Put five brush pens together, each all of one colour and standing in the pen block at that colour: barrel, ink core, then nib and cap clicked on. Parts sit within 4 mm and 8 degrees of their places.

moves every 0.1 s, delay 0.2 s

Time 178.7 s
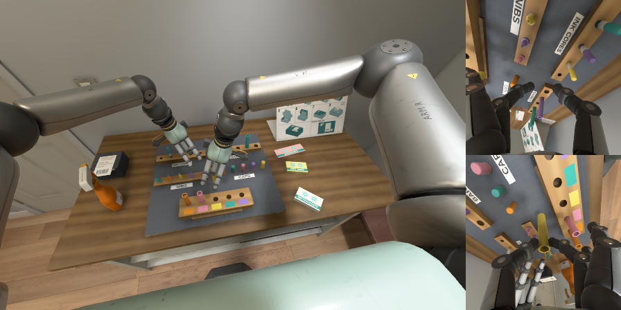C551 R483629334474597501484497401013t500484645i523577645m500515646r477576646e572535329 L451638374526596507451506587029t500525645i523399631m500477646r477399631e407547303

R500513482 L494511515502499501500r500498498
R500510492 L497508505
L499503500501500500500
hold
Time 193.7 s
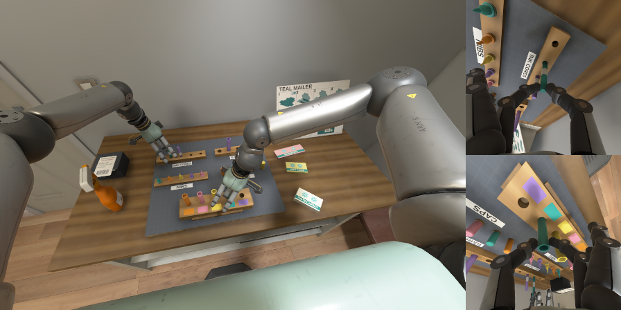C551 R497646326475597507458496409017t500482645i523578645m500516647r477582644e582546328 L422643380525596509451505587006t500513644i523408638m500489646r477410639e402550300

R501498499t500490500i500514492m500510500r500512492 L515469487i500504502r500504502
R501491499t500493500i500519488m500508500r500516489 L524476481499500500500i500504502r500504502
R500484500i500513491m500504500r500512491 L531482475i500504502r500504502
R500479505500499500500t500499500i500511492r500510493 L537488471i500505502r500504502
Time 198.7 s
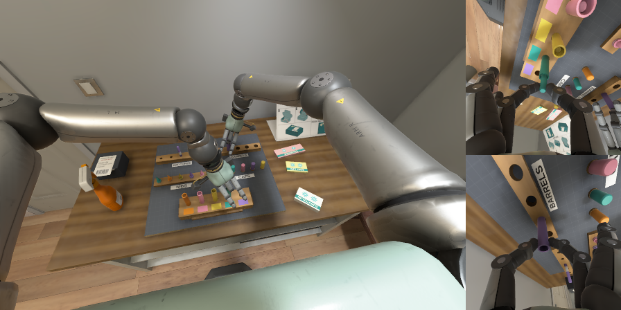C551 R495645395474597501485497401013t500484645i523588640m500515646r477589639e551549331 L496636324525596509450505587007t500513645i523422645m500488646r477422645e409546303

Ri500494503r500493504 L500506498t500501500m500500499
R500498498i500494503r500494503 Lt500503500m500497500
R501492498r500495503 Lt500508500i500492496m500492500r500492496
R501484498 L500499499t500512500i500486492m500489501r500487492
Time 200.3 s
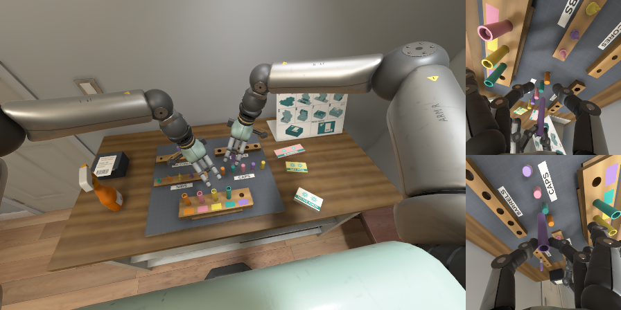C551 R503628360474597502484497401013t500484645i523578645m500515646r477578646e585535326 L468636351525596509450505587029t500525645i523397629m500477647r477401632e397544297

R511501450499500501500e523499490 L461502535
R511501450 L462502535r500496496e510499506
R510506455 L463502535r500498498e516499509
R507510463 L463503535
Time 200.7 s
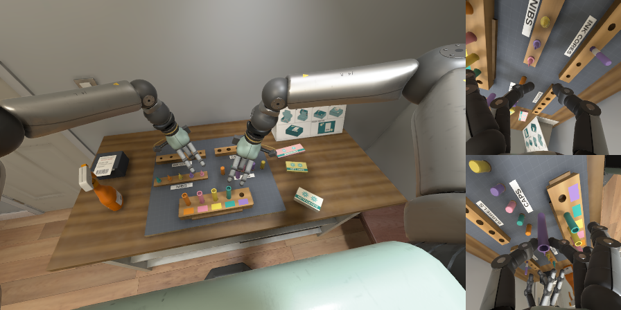C551 R508629339474596501484497401013t500484645i523578645m500515646r477578646e595534321 L452637366525596508450505587029t500525645i523397629m500477647r477399631e398544298

R505513477 L466507530
R502512489 L471510526
R500507496 L481512517
L491511507
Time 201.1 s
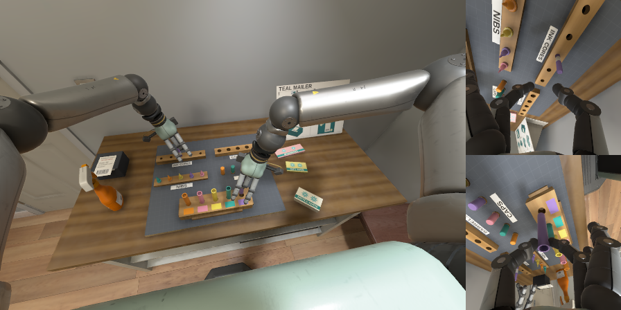C551 R510633329474597501484497401013t500484645i523578645m500515646r477578646e598537321 L438640379525596508451506587029t500525645i523397629m500477647r477398629e404545301

L496506500
R500499498 L499501498
L500499498
hold
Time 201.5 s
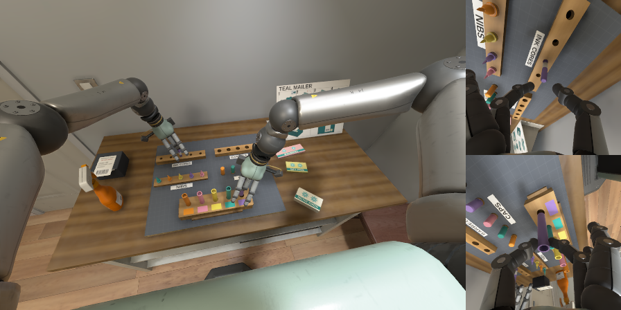C551 R510635328474596501484496401013t500484645i523578645m500515646r477578646e598538321 L434644382525597508450505587029t500525645i523398629m500477647r477398629e409549303

hold
hold
hold
R500499500 L501499497
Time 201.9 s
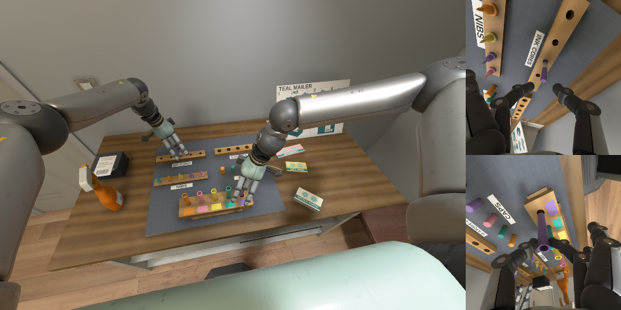C551 R510635328474596501484496401013t500484645i523578645m500515646r477578646e598538321 L434644382525597508450505587029t500525645i523398629m500477647r477398629e409549304

hold
hold
hold
R500502498500500499500 L499503498t500497500m500504500
R500505498 L498508497t500495500m500505500
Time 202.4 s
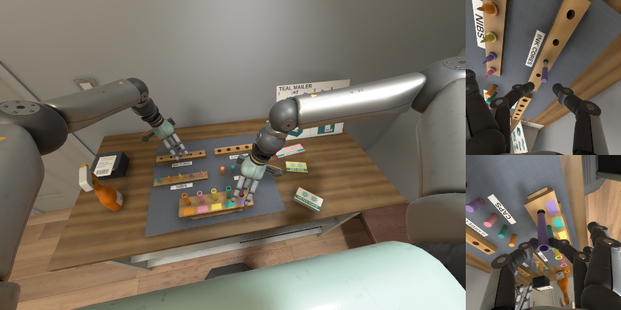C551 R510635329474596500484496401013t500484645i523578645m500515646r477578646e598538321 L435644382525597508450505587029t500525645i523398629m500477647r477398629e409549304

R500507498500500499500 L498510497t500495500m500505500
R500508499500501499500 L498509497t500495500m500505500
R500506498500508500500 L500506498t500495500m500505500
R500504498500515500500 L500503498t500495500m500505500
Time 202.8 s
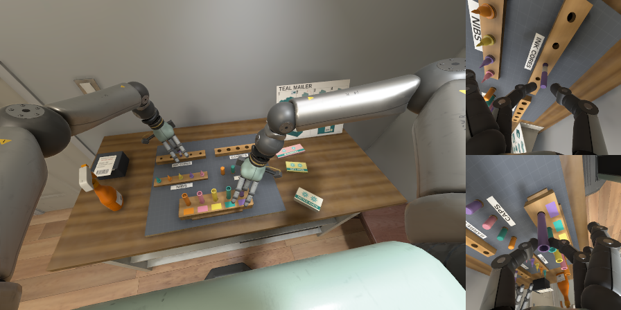C551 R510638329475597500484496401013t500484645i523578645m500515646r477578646e596540322 L434648382525597508450505587019t500520645i523398629m500483647r477398629e409552304

R500502498501518500500 Lt500495500m500505500
R500501498501517500500 Lt500495500m500505500
R500501498500511500500 Lt500495500m500505500
Lt500498499m500504498
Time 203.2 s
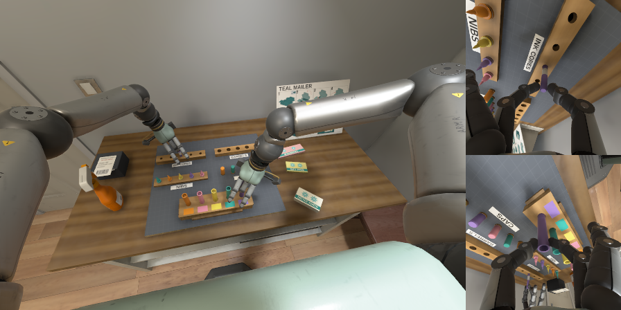C551 R510639328476597507461497408013t500484645i523578645m500515646r477578646e596542322 L434649382525597508450505587009t500515645i523398629m500488647r477398629e409552304

Lt500495497i500504504m500510495r500504503
Lt500491495i500506505m500516492r500506505
R500500499t500508497m500488496 L500498498t500490496i500506505r500506505
R500506499t500503499m500496499 L500492498t500490496i500506505r500506505
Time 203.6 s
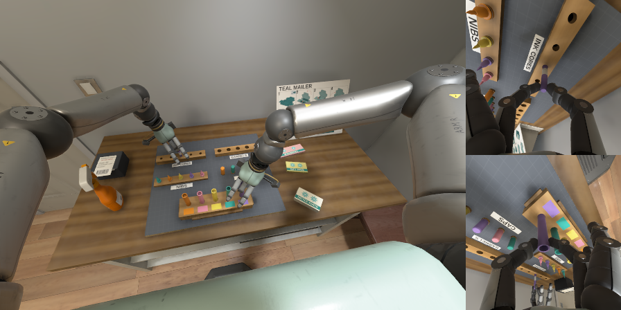C551 R510640328476597508458497409013t500484645i523578645m500515646r477578646e596542322 L434649382525597508450505587007t500514645i523399631m500489646r477400631e409552304

R500512499t500499500m500500499 L500483498i500506505r500506505
R500513499m500500499 L501472498i500507505r500507505
R500510499t500499500m500500499 L503464496r500507504
R500505499t500499500m500501500 L508463492r500506504
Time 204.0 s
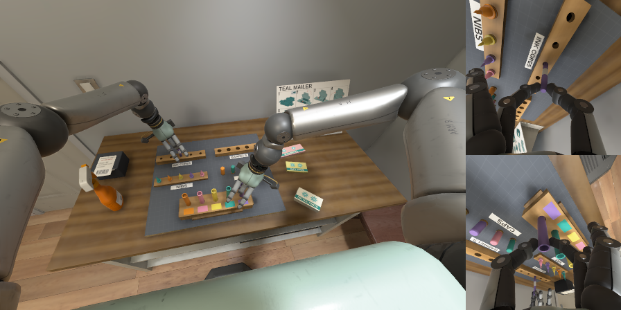C551 R510643328476597508458497409016t500483645i523578645m500516646r477578646e596544322 L434644382525597509450505587006t500513644i523406637m500489646r477407637e409550303

R500502498t500497500m500503500 L515468487i500504503r500507504
Rt500492500i500508496m500507500r500508496 L524477480i500505503r500507504
R500498499t500491500i500514492m500509500r500514492 L532483475i500504502r500504502
R500492499i500516491r500517489 L537488471i500501500r500503501
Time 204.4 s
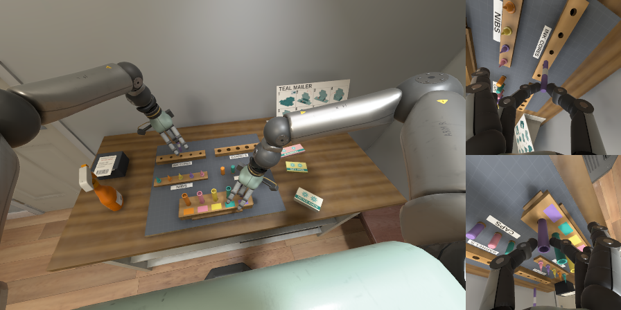C551 R510646328476597508458497409022t500480645i523579645m500519646r477579645e595546323 L441629377524597509450505587006t500513644i523413641m500489646r477416643e403540300

R500485500i500515490m500503500r500516489e501489499 L541491469i500501501r500502501e496494497
R501479504500499499500i500511491r500512491e499484499 L543492468i500504502r500503501
R502478511499497498500i500505495e498483499 L542492468i500503501r500503501
R504483525499495496500i500504496r500504497 L542493468i500499499
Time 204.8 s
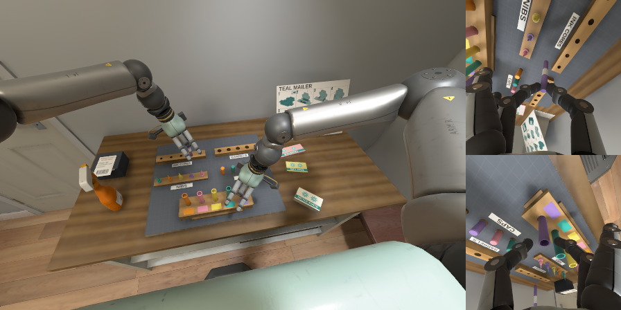C551 R510640329477597507458497409035t500473645i523597634m500526646r477599633e596542322 L458625365524597509450504587006t500513644i523415643m500489646r477420644e399537298

R506490538499494495500i500502498 L542493469499501499500i500501500
R506495546498494494500 L542493469i500503501
R506499547498494494500 L542492469
R504500544499494494500i500504497r500501499 L542492468i500504502e518494508
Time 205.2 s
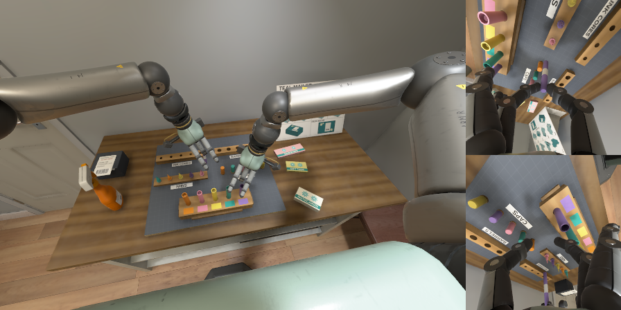C551 R513635344483598503466497406035t500473645i523596635m500526646r477602630e592537324 L476621352525596509451505587006t500513644i523419644m500489646r477422645e402536299

R500502538499494495500i500505496 L542492467e521494509
R491504529499495496500 L542492467
R482508520500496496500i500504496r500502498 L541493468
R473511510500496495500i500504497 L537494471
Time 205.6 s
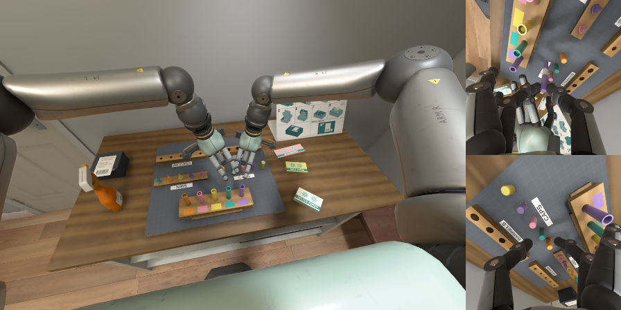C551 R513636360489599500473497404035t500473645i523598633m500526646r477601631e583536326 L491619340525597509451505587006t500513644i523422645m500489646r477422645e407535301

R466513502499495495500 L532496475
R464517496499494496500 L523500481
R469519494499495496500 L513502489
R481517495500497497500 L506502494
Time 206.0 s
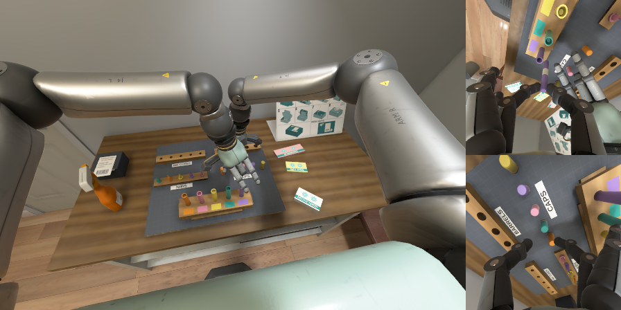C551 R499643363497600497481497402035t500473645i523602630m500526646r477601631e560540331 L508618328525596509451505587006t500513644i523422645m500489646r477422645e419535306

R491513497
R498507498
hold
R501499499500500500500
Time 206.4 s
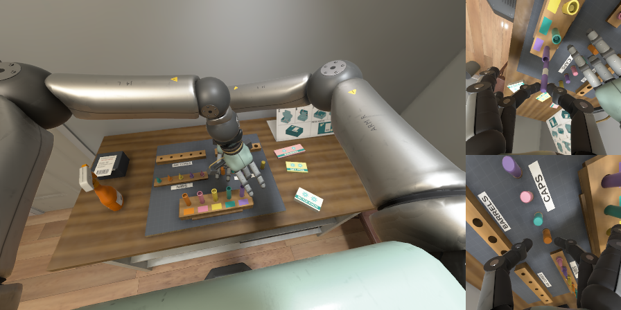C551 R494649362500600497484497401035t500473645i523602629m500526646r477601631e553544331 L510618327525596509451505587006t500513644i523422645m500489646r477422645e421535306

hold
hold
hold
L500499499
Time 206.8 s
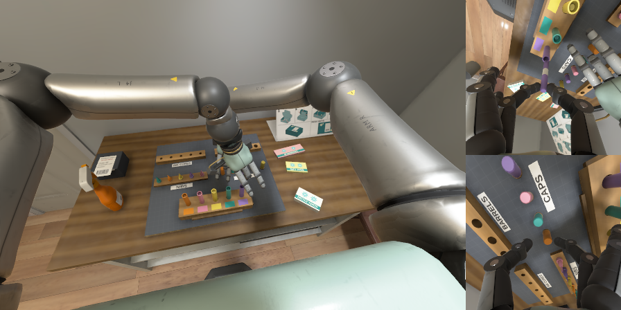C551 R494649362500600497484497401035t500473645i523602629m500526646r477601631e553544331 L510618327525596508451505587006t500513644i523422645m500489646r477422645e421535306

hold
R500499498
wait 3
L499501498499500500500
L499503497
L499505497
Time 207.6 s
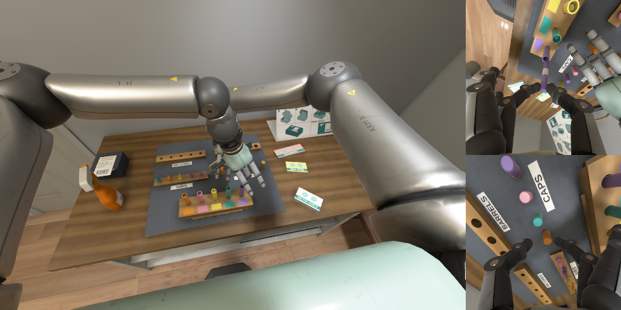C551 R494649362500600497484497401035t500473645i523602629m500526646r477601631e553544331 L510618327525596508451505587006t500513644i523422645m500489646r477422645e421535306

L500508498
L500514499
L500521499
L499529499
